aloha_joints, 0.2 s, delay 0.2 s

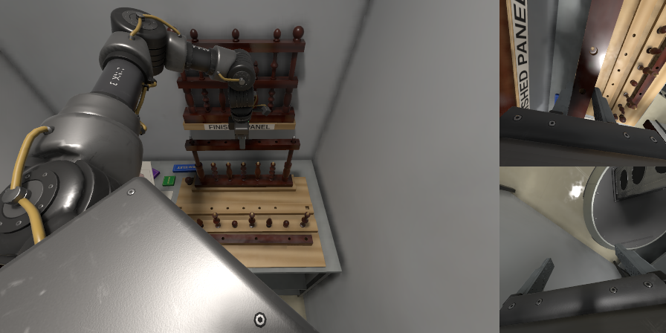R joints -33 28 -38 77 2 -34 46, 9 -299 622, 1 2 -100, 1 100 2, 110. L joints 103 49 -123 94 -67 2 84, 537 432 1077, 7 6 -100, -76 -64 -9, 34. Torso joints 918. Base. Head 39 50. Camera 109 49 1610, 50 41 -76, 63 -78 0
[1.800, 0.860, -2.141, 1.643, -1.161, 0.027, 1.463, 0.31, -0.569, 0.481, -0.671, 1.347, 0.028, -0.601, 0.797, 1.00, 0.918, 0.000, 0.000, 0.000, 0.682, 0.871]

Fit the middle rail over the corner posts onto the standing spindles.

[1.668, 0.834, -2.155, 1.577, -1.050, -0.033, 1.438, 0.22, -0.568, 0.480, -0.672, 1.344, 0.027, -0.598, 0.797, 1.00, 0.919, 0.000, 0.000, 0.000, 0.681, 0.871]
